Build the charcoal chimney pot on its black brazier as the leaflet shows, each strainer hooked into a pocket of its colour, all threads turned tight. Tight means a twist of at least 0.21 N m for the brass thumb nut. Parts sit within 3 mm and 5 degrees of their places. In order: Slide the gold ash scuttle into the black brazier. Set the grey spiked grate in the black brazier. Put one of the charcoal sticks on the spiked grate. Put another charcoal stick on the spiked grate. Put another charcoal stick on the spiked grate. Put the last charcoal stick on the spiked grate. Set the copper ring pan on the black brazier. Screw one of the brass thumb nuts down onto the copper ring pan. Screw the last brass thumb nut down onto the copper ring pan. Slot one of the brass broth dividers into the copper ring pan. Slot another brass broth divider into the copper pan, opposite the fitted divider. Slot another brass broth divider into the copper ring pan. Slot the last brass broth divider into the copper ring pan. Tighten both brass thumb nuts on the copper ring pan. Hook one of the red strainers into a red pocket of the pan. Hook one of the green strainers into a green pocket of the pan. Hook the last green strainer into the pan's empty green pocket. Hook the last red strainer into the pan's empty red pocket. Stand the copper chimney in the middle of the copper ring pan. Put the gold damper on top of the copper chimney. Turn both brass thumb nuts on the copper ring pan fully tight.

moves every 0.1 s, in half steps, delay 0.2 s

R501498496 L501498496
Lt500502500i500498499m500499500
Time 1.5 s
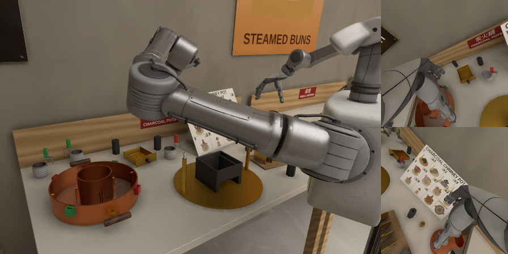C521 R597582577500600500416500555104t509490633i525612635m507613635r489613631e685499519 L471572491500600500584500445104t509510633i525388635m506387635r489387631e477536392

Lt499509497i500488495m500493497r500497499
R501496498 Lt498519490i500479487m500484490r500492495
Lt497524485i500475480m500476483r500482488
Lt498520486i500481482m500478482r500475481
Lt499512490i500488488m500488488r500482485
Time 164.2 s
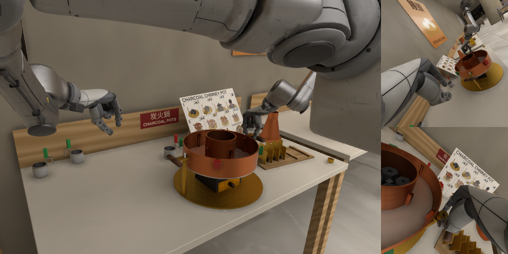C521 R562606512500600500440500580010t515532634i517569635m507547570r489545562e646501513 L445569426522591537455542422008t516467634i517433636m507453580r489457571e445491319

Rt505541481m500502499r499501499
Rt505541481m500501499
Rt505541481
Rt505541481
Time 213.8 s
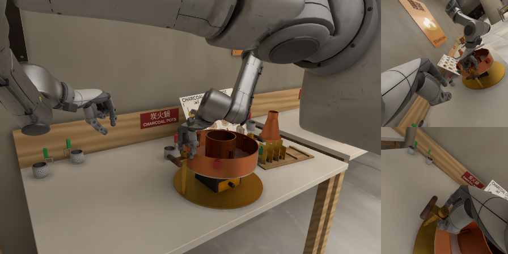C521 R496606462500600500441500580018t515530634i517582637m507547580r489543572e566504492 L441569427521590537455543422008t516467634i517433636m507453580r489457571e441490321

R500498497500468500500i501493499
R502498497500478500500
Ri501494499
hold
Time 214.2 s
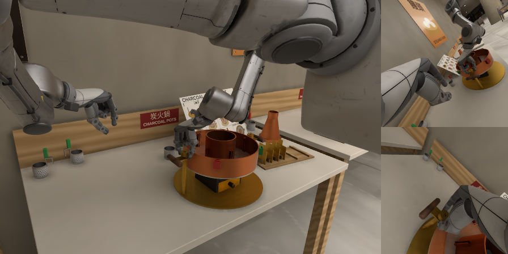C521 R494606463500600500423500563014t515529634i516572635m507547580r489543572e568502494 L441569427521591537455542422008t516467634i517433636m507453580r489457571e441490321

Ri500495499
hold
hold
R504498501498506499500e492498494
R504498501498514499500e487496490
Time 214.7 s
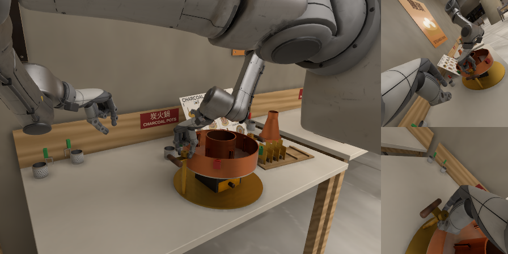C521 R494606463500600500420500560014t515529634i516571635m507547580r489543572e569502495 L441569427521591537455542422008t516467634i517433636m507453580r489457571e441490321

R504498501500522500500
R506498502500528500500i500496499
R508498503500530500500
R508498503500530500500
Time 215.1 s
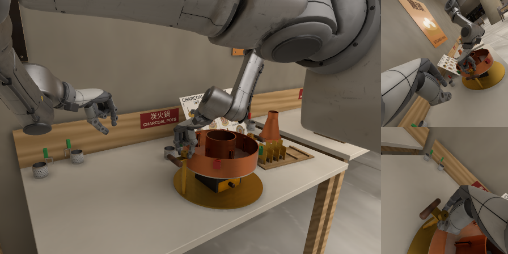C521 R494606463500600499425500566014t515529634i516571635m507547580r489543572e567501493 L441569427521591537455542422008t516467634i517433636m507453580r489457571e441490321

R506496502500524500500
R505496504501516498500
R505498514
R501498521t500501500i500497499e503494502
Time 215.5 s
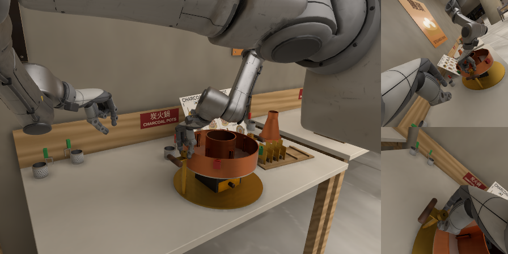C521 R495606464500600499440501580014t515529634i516571635m507547580r489543572e566504492 L441569428521591537455542422008t516467634i517433636m507453580r489457571e441490321

R484498511i500500499e489498491
R470498489t501504500i500503501e473504476
R487496465t502509499i500504501e478508480
R516496457t502512498e490502490
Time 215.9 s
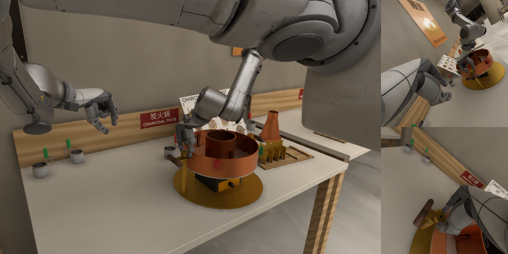C521 R494606466501600499442501582019t514523635i517568634m507547580r489543572e565503491 L441569427521591537455542422008t516467634i517433636m507453580r489457571e441490321

R543500480e511504509
R547498514t500501500e526496522
R525502542t499498501i499493499e524496521
R493500548i499488498e511500509
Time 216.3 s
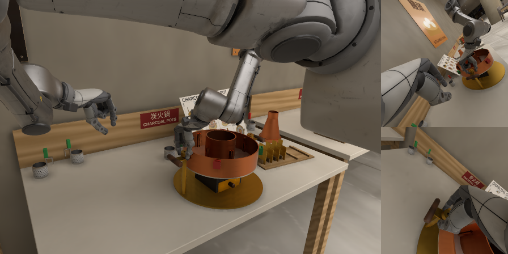C521 R494605460500600500442500581015t516532634i517578636m507547580r489543572e564503490 L441569427522590537455543422008t516467634i517433636m507453580r489457571e441489321

R464496520t500498500e487502487
R458498482i500499500e465506470
R482498455t501506499e471508475
R512496449t502512498i499501500e487508487
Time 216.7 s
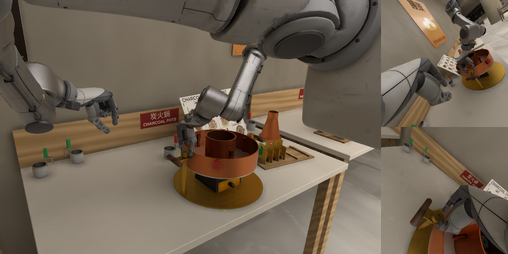C521 R495605468501600499442501582019t514524635i517571635m507547580r489543572e566503492 L442569428521591537455542422008t516467634i517433636m507453580r489457571e441489322

R542496479e511502509
R551500517t500501500e526498522
R528502545e526496522
R495502549i500488499e507498508
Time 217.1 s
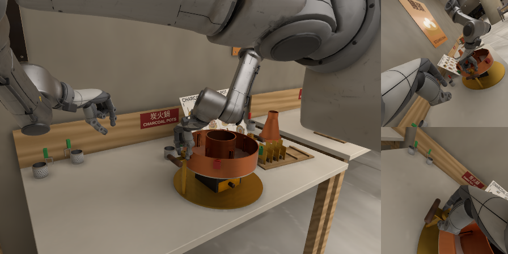C521 R493605460501600500442501582016t515530634i516576636m507547580r489543572e563503490 L440569427522590537455543422008t516467634i517433636m507453580r489457571e441489321

R464498520e481502485
R456498481i500499500e468506470
R480494457e474506475
R514496450t502512498e489508489
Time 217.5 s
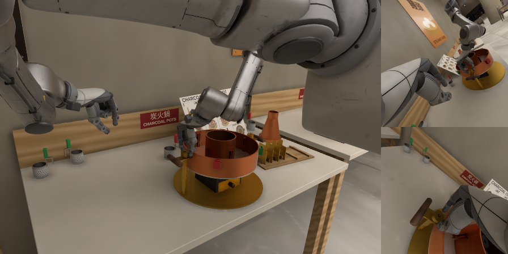C521 R495606468501600499442501582019t514524635i517571635m507547580r489543572e566503492 L442569428521591537455542422008t516467634i517433636m507453580r489457571e442490321

R544500479t501507499e511502511
R547498514t500501500e524496521
R524500524500492500500e518494516
R495500516500480500500i500488498
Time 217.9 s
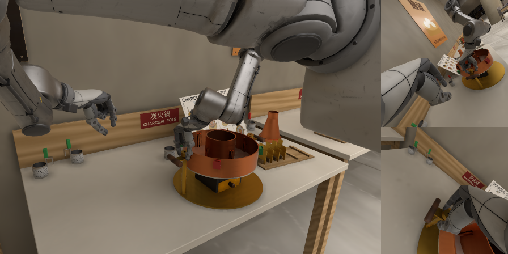C521 R494605460500600500442500581016t515530634i517578636m507547580r489543572e563503490 L440570427522590537455543422008t516467634i517433636m507453580r489457571e441490321

R484500505500468500500t500499500i500490498
R490496500500462500500i500492499
R498498499499468502500
R503498500499478502500e511490509
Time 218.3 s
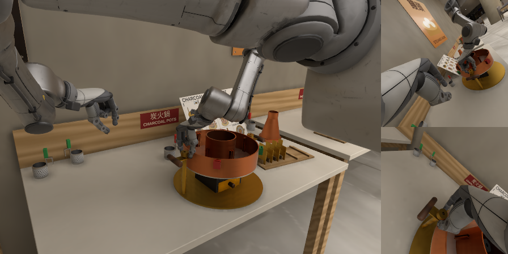C521 R495605464500600500432500573014t515530634i516572635m507547580r489543572e566502493 L442569428521591537455542422008t516467634i517433636m507453580r489457571e441489321

hold
hold
R504500498
hold
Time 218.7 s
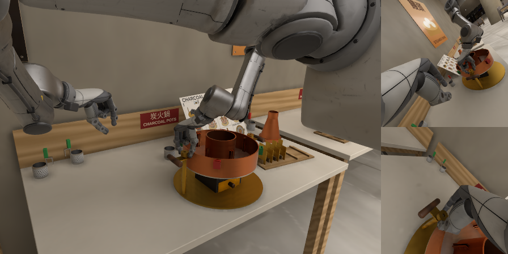C521 R494605464500600500420500560014t515529634i516571636m507547580r489543572e569500494 L441569427522591537455543422008t516467634i517433636m507453580r489457571e441489321

Ri500496499
Ri501497499
Rt500502500
Rt501505500i500499500
Ri499500500
Rt501507498i501492498r500500499
R501498498t502521493i504476492m500500497r500500497
Rt502527489i505470488
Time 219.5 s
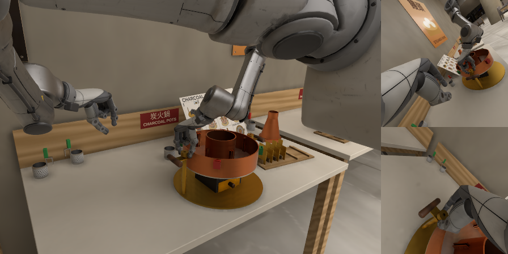C521 R495605464500600500420500560013t515531635i516572636m507547580r489543572e569500494 L441569427521591537455542422008t516467634i517433636m507453580r489457571e441489321

Rt501519494i503479493m500500496r500500497
R503496500500506500500t502522493i504478492m500500497r500500497
R504496498500514500500t502526491i504474490m500500497r500500497
R504498498500522500500t503530488i505471488m500500497r500500497
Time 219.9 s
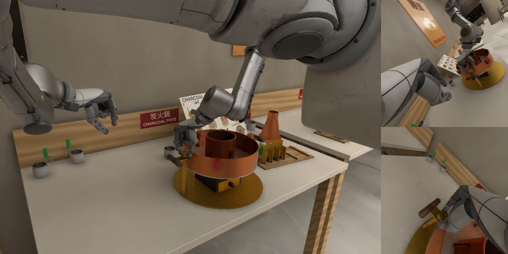C521 R494606464500600500420500560011t515532634i516570635m507547577r489543569e569500494 L441569428521591537455542422008t516467634i517433636m507453580r489457571e441489322

R502498497500528500500t503534486i506467485m500500497r500500497
R502496497500530500500t504537484i507464483m500500497r500501497
R501496496500528500500t504538482i503463481m500500497r500501497e482508484
R501498496500522500500t504538482m500500497
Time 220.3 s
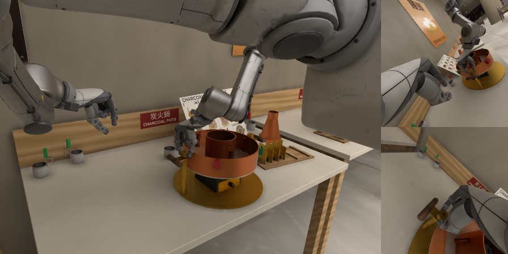C521 R495606464500600499429501571010t516532634i520569635m507548573r489543565e567502493 L441569427521591537455542422008t516467634i517433636m507453580r489457571e441489321

R499496494500514500500t504538483i506464482m500500497r500501498
R498496496500508500500t504538483m500501497
R496496495t504537483r500501499
Rt504538482r500502499
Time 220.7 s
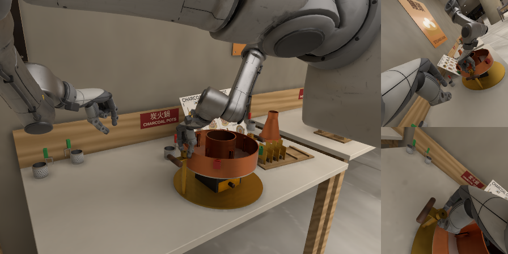C521 R495606464501600499442501581009t516533634i517568635m507548569r489545561e565503491 L441569428521591537455542422008t516467634i517433636m507453580r489457571e441489322

Rt504538483
Rt505538483
Rt505538483
Rt505538482
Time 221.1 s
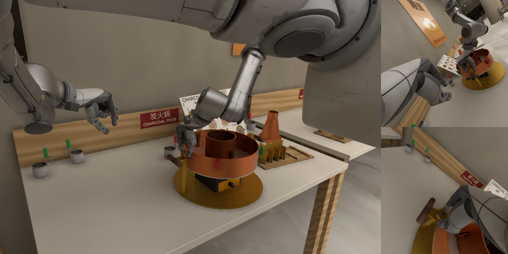C521 R495606464501600499442501582010t516533634i517568635m507549568r489547560e565503491 L441569428521591537455542422008t516467634i517433636m507453580r489457571e441489322

R496496495499508502500t505538482
R496496495499516502500t505538483
R496496495500522500500t505538483
R496496495502528501500t504538483
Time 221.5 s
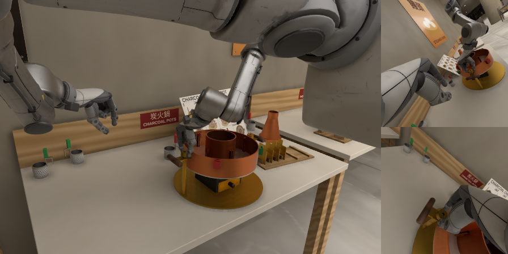C521 R495606464501600499445501584010t516532634i517568635m507549568r489547560e565503491 L441569428521591537455542422008t516467634i517433636m507453580r489457571e441489322

R496496495502530501500t504538483
R495496494500528500500t504538482i506465483e482510481
R495496494500522500500t504538482e485508483
R494496495500516503500t504538482e489504489
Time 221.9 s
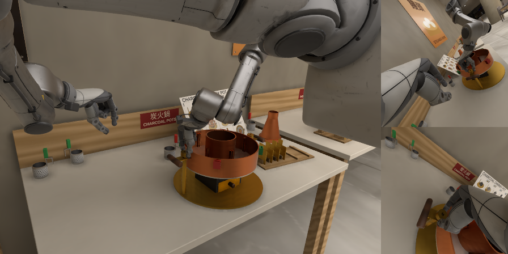C521 R495606464501600500462501592010t516532634i517568635m507549568r489547560e563506489 L441569427521591537455542422008t516467634i517433636m507453580r489457571e441489322

R495496496t504538483
Rt504538483
R494496495500502500500t504538483
Rt504538483
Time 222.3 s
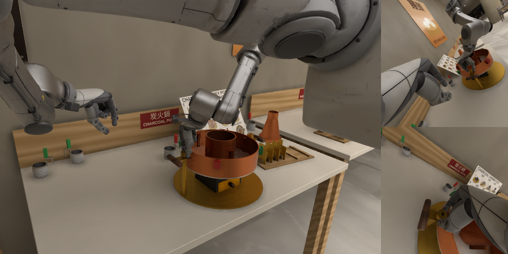C521 R496606464500600500470500595009t516533634i517568635m507549568r489547560e561507487 L442569427521591537455542422008t516467634i517433636m507453580r489457571e441489322

Rt504538483
Rt504538482
R501498498500500500500t504538482
Rt504538483
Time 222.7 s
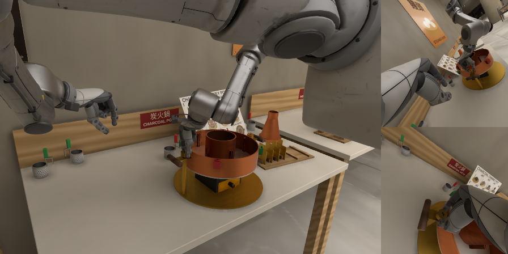C521 R496606464501600500471501596009t516533634i517568635m507549568r489547560e561507487 L441569428521591537455542422008t516467634i517433636m507453580r489457571e441489322

Rt504537483
Rt504537483
R503498500t504537483
Rt504537483
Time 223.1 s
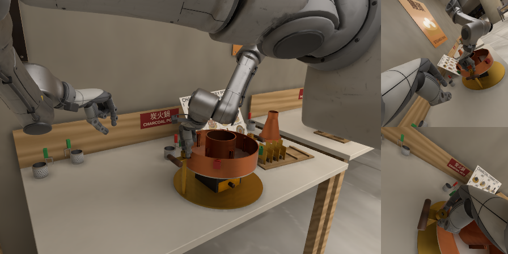C521 R496606464501600500471500596009t516533634i517568635m507549568r489547560e561507487 L441569427521591537455542422008t516467634i517433636m507453580r489457571e441489322

Rt504537483
Rt504537483
R503498500t504537483
Rt504537483
Rt504537483
Rt504537483
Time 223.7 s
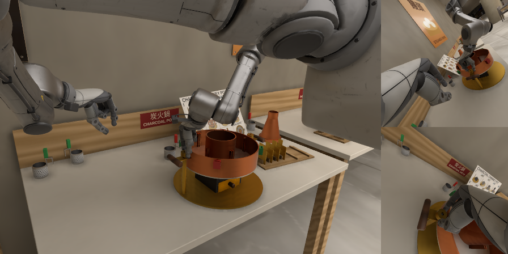C521 R496606464501600500471500596009t516533634i517568635m507549568r489547560e561507487 L441569427521591537455542422008t516467634i517433636m507453580r489457571e441489322

Rt504537483
Rt502522492i503479492
Rt500502500i500498500
Rt500499500i500501500
hold
Rt500500499i500500499
Ri500500499
Rt499497500i500503500
hold
R501498498500496500500
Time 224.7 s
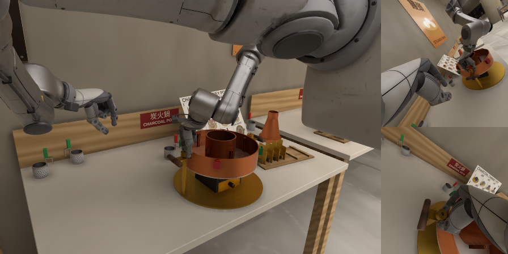C521 R496606464501600500471501596013t515530634i517570635m507549568r489547560e561507487 L441569427521591537455542422008t516467634i517433636m507453580r489457571e441489322

R495496496499490502500t500498500m500499505r500498504
R492496497500480503500m500498508r500497507
R495496496500472503500i499501500m500499509r500498508
R500498497499468502500m500500507r500499506
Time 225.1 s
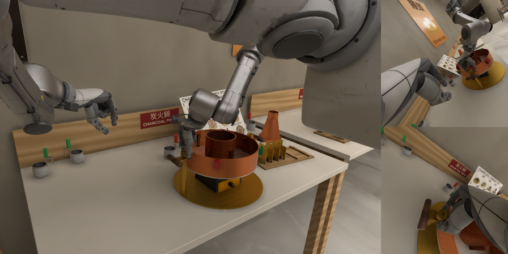C521 R496606464501600500469501595017t515528634i517573635m507549568r489547560e562506487 L441569427521591537455542422008t516467634i517433636m507453580r489457571e441489322

R501498498500466500500m500500502r500500504e511488511
R501498498500464500500m500500502
R501498498499464502500m500500502r500500502
R503498500499466502500e516492515
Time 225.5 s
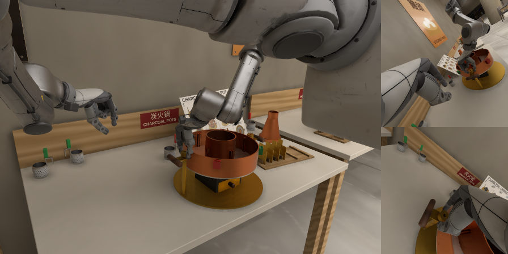C521 R494605464500600500447500585018t515527634i516574635m507547578r489544569e564504490 L441569427521591537455542422008t516467634i517433636m507453580r489457571e441489322

R501498498499466502500
R501498498499470502500e508490509
R500498500499478502500
R501496498500488500500
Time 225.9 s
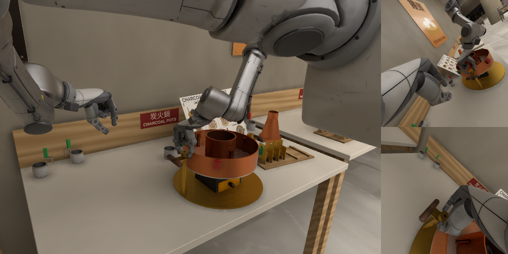C521 R494605463500600500429500571018t515527634i516574635m507547579r489544571e567502493 L441569427521591537455542422008t516467634i517433636m507453580r489457571e441489322

R503496500500494500500
hold
hold
hold
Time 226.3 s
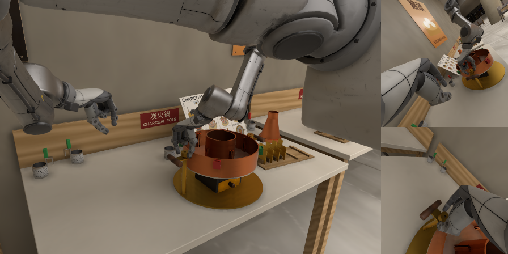C521 R493605463500600500420500560018t515527634i516574635m507547580r489544571e568500494 L441569427521591537455542422008t516467634i517433636m507453580r489457571e441489321

R506500502502502501500t500502501i500499501
R509502502502504501500t501503501i500497501
R509500502500510500500t501504500i500496500
R506498499500514500500t501505500i500494500
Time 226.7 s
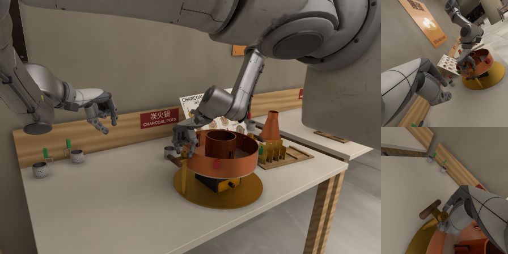C521 R494605464500600500420499560017t515528634i516574636m507547580r489544571e568501494 L441569427521591537455542422008t516467634i517433636m507453580r489457571e441489322

R503498500500522500500t501505500i500494500
R503498500500526500500t500501500i500498500
R503498500500528500500t501515495i502485495m500500499r500500498e484510485
R502498497500528500500t503530488i505471487m500500497r500500497
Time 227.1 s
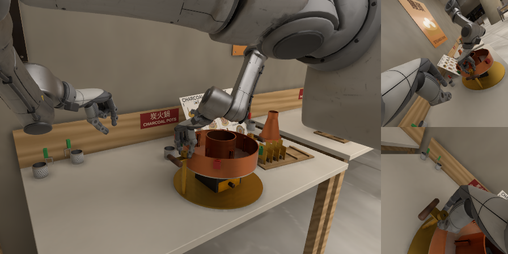C521 R494606464500600500427500568012t515530635i516570636m507547580r489544571e568502494 L441569427521591537455542422008t516467634i517433636m507453580r489457571e441489322

R504498498500522500500t505540482i507462481r500500497
R502498497500514500500t505539482m500500496r500500497
Rt505539482i506463481m500500497r500500497
Rt505539482m500500497r500500497
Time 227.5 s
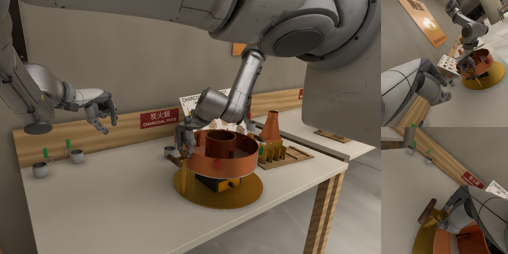C521 R494606464500600500441500581010t515532634i518568635m507547577r489544569e566504491 L441569428521591537455542422008t516467634i517433636m507453580r489457571e441489322

Rt505539482m500500497r500500497
Rt505539482m500500497r500501497
Rt505539482m500500497r500501497
Rt505539482m500500497r500501497
